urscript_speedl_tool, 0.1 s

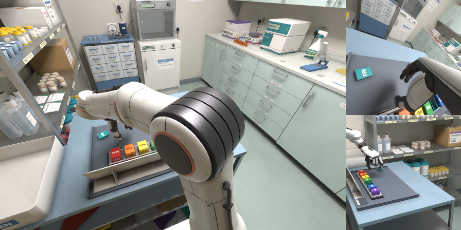R -241 545 533, 1 100 0, 29 0 96, 58, tips 21 26 176, 34 106 178, 9 106 178, -14 57 93, -30 56 84. Base. Camera 632, 0 64 77, 100 0 0

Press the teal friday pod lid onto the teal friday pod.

speedl(in_tool([0.157, -0.016, 0.014, 0.00, 0.00, 0.59]), a=5)
rq_move(147)
set_thumb([0.000, 0.000, 0.000])
set_index([0.000, 0.000, 0.000])
set_middle([0.000, 0.000, 0.000])
set_ring([0.000, 0.000, 0.000])
set_little([0.000, 0.000, 0.000])
set_base([0.000, 0.000, 0.00])
